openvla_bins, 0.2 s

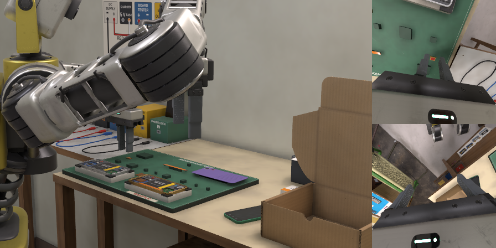R 1 -1 1088, 0 98 22, -23 -21 95, 110. L -182 69 1872, 0 98 21, -71 -15 69, 25. Base. Camera 521, 0 -98 -21

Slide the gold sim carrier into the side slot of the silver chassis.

128 128 128 128 128 128 255 128 136 130 128 128 128 59 128 128 128
